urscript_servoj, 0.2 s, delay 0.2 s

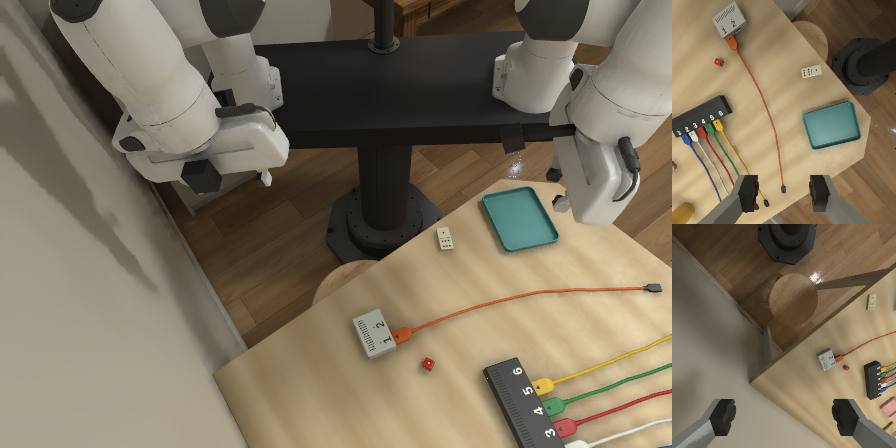R joints 33 -4 -20 128 10 55 -172, 560 -223 266, -1 17 -98, 2 98 17, 80. L joints 7 -5 7 135 15 43 87, 557 224 233, 9 -19 -98, -99 9 -11, 42. Camera 926 -19 722, -54 -10 -84, -4 99 -9
servoj([0.5809, -0.0776, -0.3556, 2.2357, 0.1790, 0.9534, -2.9969]) # right
rq_move(0) # right
servoj([0.1147, -0.0819, 0.1155, 2.3619, 0.2607, 0.7463, 1.5229]) # left
rq_move(121) # left

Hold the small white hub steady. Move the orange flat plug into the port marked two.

servoj([0.5880, 0.2413, -0.3163, 1.9758, 0.4455, 0.9818, -2.7134]) # right
servoj([0.1567, 0.1397, 0.1665, 2.2685, 0.5567, 0.5185, 1.5156]) # left
